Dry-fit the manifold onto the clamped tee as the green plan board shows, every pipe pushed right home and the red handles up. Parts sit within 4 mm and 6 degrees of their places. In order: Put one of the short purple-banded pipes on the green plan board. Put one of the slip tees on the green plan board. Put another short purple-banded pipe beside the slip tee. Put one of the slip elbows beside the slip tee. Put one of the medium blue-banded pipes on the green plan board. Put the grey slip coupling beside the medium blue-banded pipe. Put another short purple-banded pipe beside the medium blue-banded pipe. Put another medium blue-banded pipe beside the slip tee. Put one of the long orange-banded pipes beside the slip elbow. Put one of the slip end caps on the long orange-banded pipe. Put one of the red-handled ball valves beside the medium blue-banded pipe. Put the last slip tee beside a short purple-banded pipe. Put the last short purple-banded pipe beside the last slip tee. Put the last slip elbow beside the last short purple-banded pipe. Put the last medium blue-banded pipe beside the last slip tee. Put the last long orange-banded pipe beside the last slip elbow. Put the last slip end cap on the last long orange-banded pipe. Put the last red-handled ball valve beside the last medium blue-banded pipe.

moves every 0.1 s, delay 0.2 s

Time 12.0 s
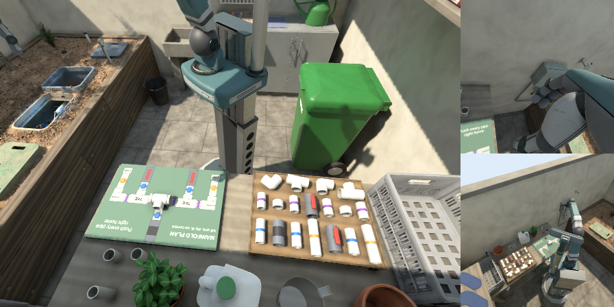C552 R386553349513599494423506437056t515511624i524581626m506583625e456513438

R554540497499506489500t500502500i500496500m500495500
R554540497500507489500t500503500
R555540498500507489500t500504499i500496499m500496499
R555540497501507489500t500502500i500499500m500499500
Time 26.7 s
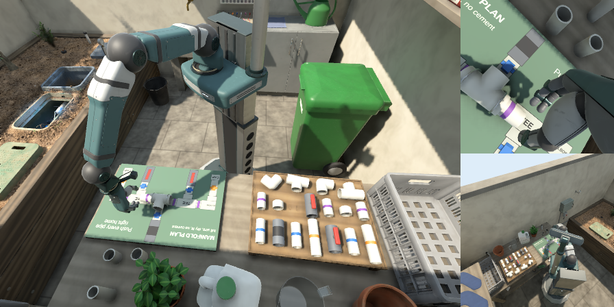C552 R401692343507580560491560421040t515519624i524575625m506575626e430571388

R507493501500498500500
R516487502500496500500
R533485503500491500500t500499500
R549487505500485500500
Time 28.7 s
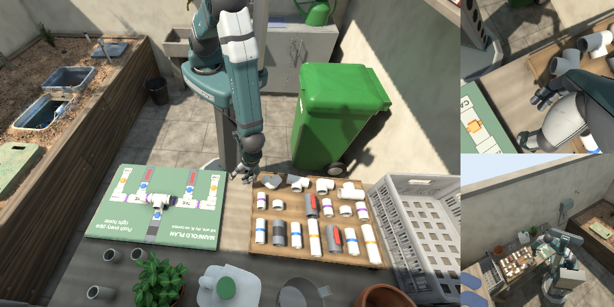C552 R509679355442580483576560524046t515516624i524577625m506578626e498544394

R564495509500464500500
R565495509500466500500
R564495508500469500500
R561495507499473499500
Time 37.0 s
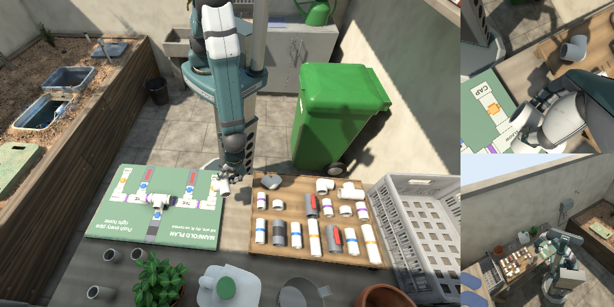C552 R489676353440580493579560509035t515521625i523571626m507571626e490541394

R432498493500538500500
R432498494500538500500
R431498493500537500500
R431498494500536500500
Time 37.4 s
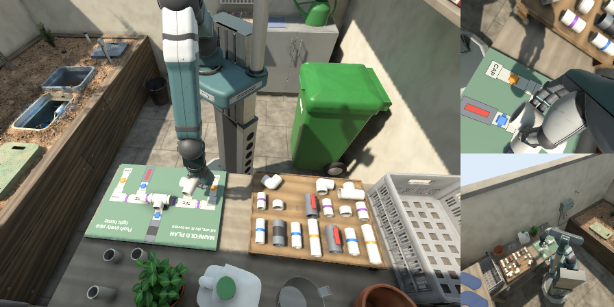C552 R460675351446580526572560466035t515521625i523571626m507571626e471541391

R430498494500535500500
R429498494499534500500
R430499495499532500500
R431501495499531500500
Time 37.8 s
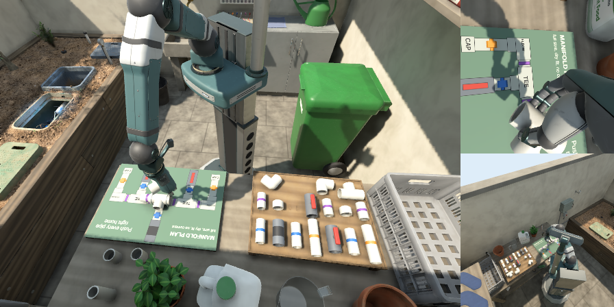C552 R432675349466580550545561434035t515521625i523571626m507571626e453545392

R433510495500529500500
R438521496500526500500
R451537497499522500500
R467547497499518501500
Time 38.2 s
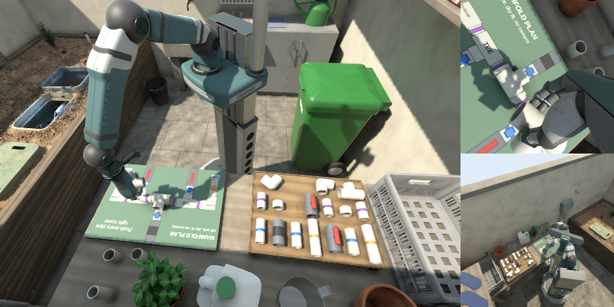C552 R404677348491579560512561421035t515521625i523571626m507571626e436554393

R484549498499512501500
R495542498499506501500
R501531499499502500500
R502520499
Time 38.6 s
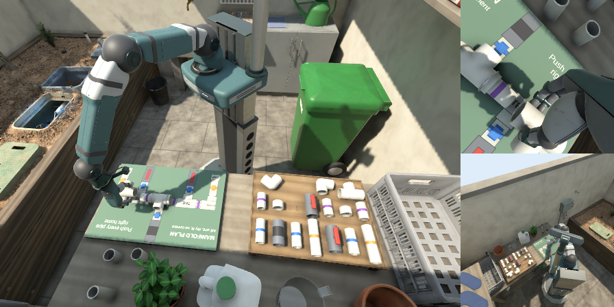C552 R393695347506580560493560421035t515521625i523571626m507571626e425572391

R501509499
hold
Ri500494498m499494498
R500500500500500500500
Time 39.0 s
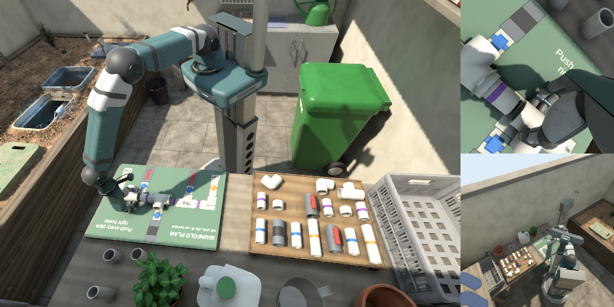C552 R393703347506580560492560421035t515521625i523571626m507571625e424580390

hold
R501500500
R503500500500501500500
R505500500
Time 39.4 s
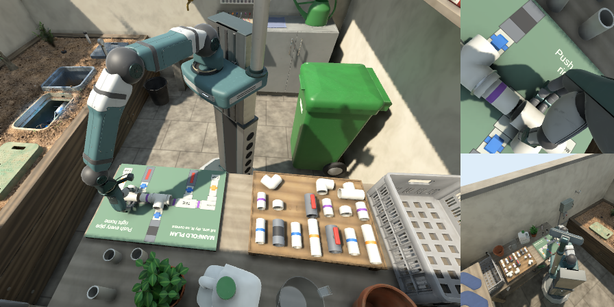C552 R393703347506580560492560421035t515521625i524571625m506571625e424580390

R506500500500501500500
R505500500t500514497
R504500500
R503501499
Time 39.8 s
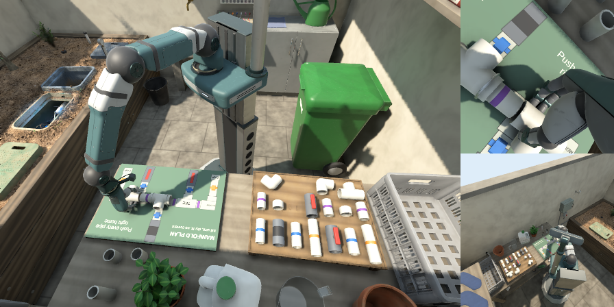C552 R395703347507580560491560421035t515521625i524571625m506571625e425580389

hold
R501500498
R501500497
hold
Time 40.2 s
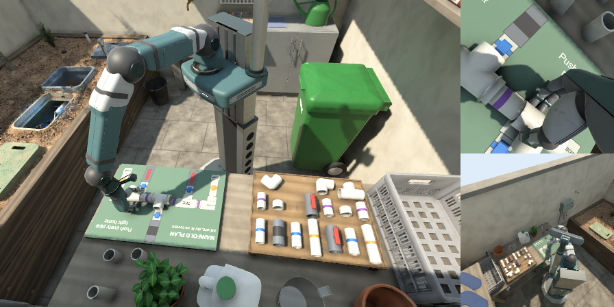C552 R396703347507580560491560421035t514521625i524571625m506571625e426579389

R501500499
R501500499
R502500500
R503500501
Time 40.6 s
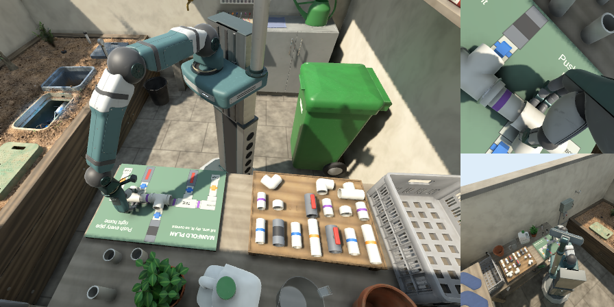C552 R396703346507580560491560421035t514521625i524571625m506571625e426580389

R503500501
Rt503514497
hold
hold
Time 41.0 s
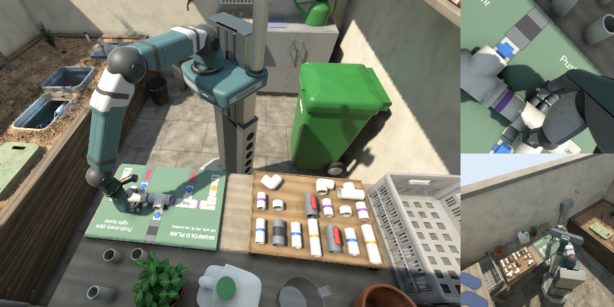C552 R397703346507580560491560421035t514521625i524571625m506572625e426579388

R498500501
R495500501
R493500501
R492500501
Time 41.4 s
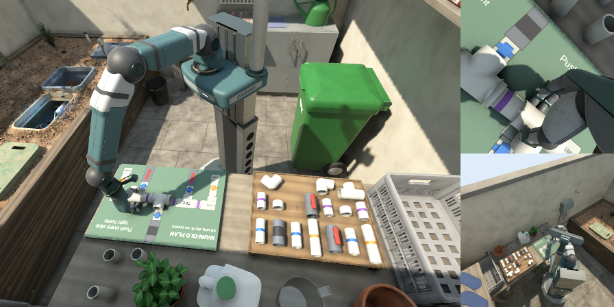C552 R397703346507580560491560421035t516522624i524571625m506572625e426579388

R492500501
R493500501
hold
hold
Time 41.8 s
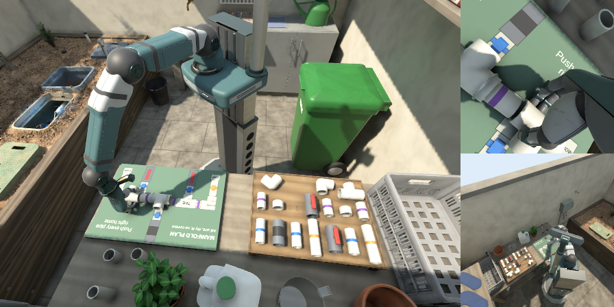C552 R394703346507580560491560421035t516522624i524572625m506571625e425580389

R500500500t499514497i499493499
hold
Rt499510498i499495499m500495499
Rt500503500i500498500m500498500
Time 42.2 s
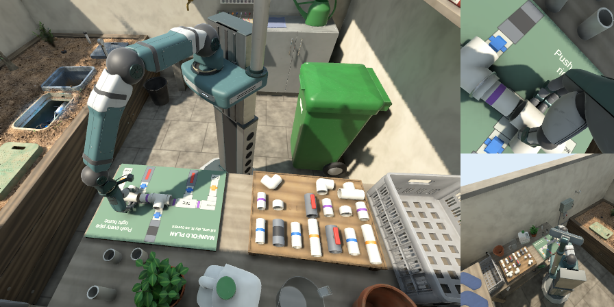C552 R393703346507580560491560421035t516522624i524572625m506571625e424581389

Rt501499500i500501500m500501500
Rt501497500i500503500m500503500
Rt501495500i500505500m500505500
Rt500495500i500506500m500506500
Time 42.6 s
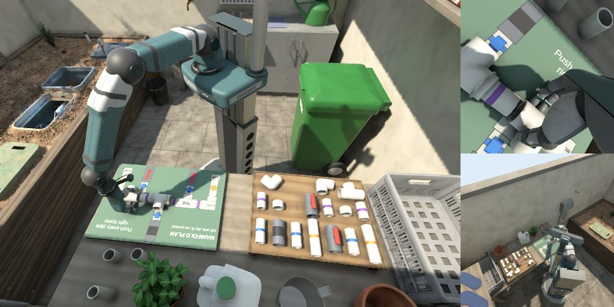C552 R393703346507580560491560421038t516520625i524573625m506573626e424581389

Rt499497500i500503500m500504500
Ri500503500
Ri500503500m501503500
hold
Rm501504500
R500500500i500504500
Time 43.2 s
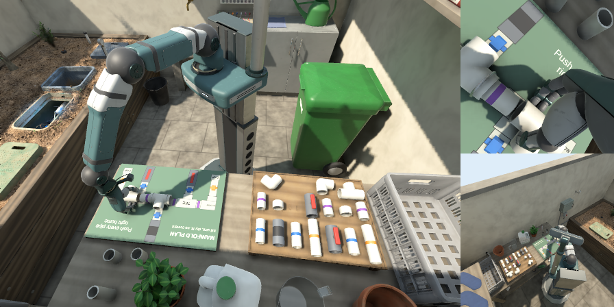C552 R393702347507580560491560421046t516515625i524577625m506577625e424581389

hold
R499499499
R499497498i501503501m500503500
R499494496
R500491494i500499500m500499500
R498487494m500498500
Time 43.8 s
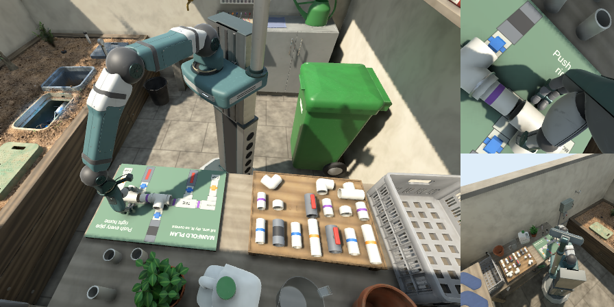C552 R393702346507580560491560421050t516515625i524580626m507580625e424580390

R495484495i500498500
R491482497i500499500
R490483499m500499500
R493489500
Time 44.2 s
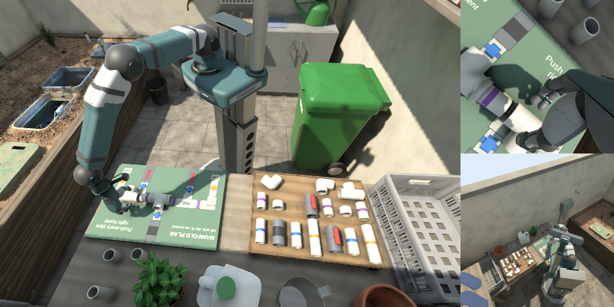C552 R391696344507580560491560421048t516515625i524579626m507579625e425578390

R497496500
hold
hold
R506505503
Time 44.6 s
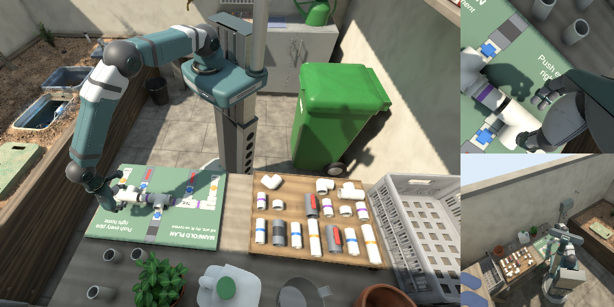C552 R389692343507580560491560421048t516515625i524578625m507578625e424576391

R510509505
R510513505
R507514504
R504515504
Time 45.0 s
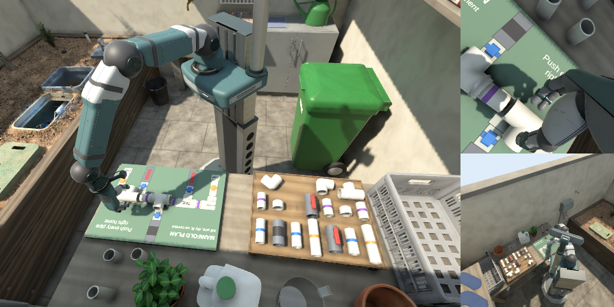C552 R391695345507580560491560421048t516515625i524578625m507578625e425576390

R501513503
R500510503
R500507503
R500505502
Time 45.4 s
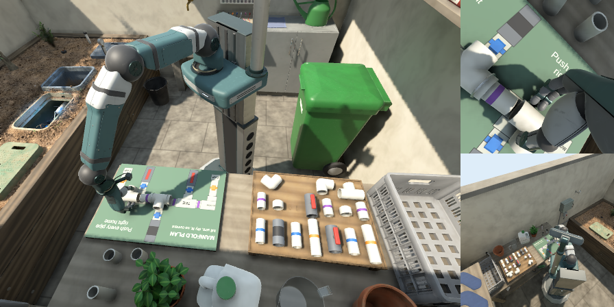C552 R393700346507580560491560421048t516515625i524578625m507578625e425579390

R500503501
R500502500
hold
R500501501500501500500
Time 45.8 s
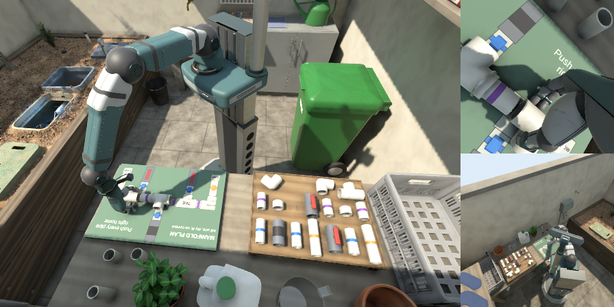C552 R393702347507580560491560421047t516515625i524577625m507578625e424580390

hold
hold
Rt500505500i500495500m500495500
hold
Rt500505500i500495500m500495500
